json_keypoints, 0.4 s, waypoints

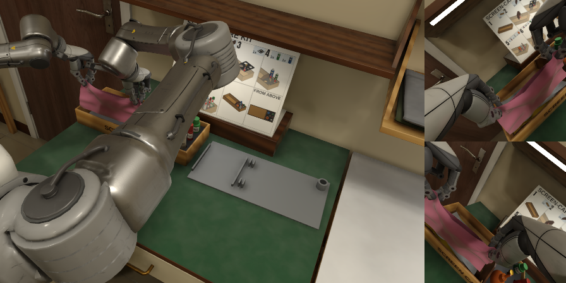R 699 96 172, 3 -1 -100, 99 13 3, 0, tips 18 45 133, 26 61 135, 7 60 135, -11 46 60. L 706 297 172, 4 0 -100, -98 19 -4, 0, tips 18 -44 133, 26 -60 135, 6 -59 135, -11 -46 60. Base. Camera -63 -428 800, 72 24 -65, 39 -92 9
{"right": {"points": [695.1, 97.2, 291.7, 688.8, 95.2, 171.4, 708.7, 97.8, 172.0], "thumb": [17.7, 44.9, 133.3], "index": [25.7, 61.3, 135.3], "middle": [6.6, 59.8, 134.8], "ring": [-10.8, 46.4, 60.2]}, "left": {"points": [701.9, 296.9, 292.0, 696.4, 298.6, 171.7, 716.0, 294.8, 172.4], "thumb": [17.6, -44.4, 133.1], "index": [25.7, -59.7, 135.4], "middle": [6.1, -59.0, 134.6], "ring": [-10.6, -46.2, 60.5]}, "base": [0.0, 0.0, 0.000]}

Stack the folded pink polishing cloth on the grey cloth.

{"right": {"points": [694.7, 97.2, 276.4, 688.4, 95.2, 156.1, 708.4, 97.8, 156.7], "thumb": [18.8, 55.3, 129.2], "index": [24.2, 53.8, 132.5], "middle": [6.7, 54.4, 132.5], "ring": [-10.8, 46.6, 60.5]}, "left": {"points": [701.5, 296.5, 276.7, 696.1, 298.1, 156.4, 715.7, 294.3, 157.1], "thumb": [18.6, -55.1, 129.1], "index": [24.4, -53.3, 133.2], "middle": [6.0, -54.1, 132.4], "ring": [-10.6, -46.2, 60.4]}, "base": [0.1, 0.0, 0.000]}
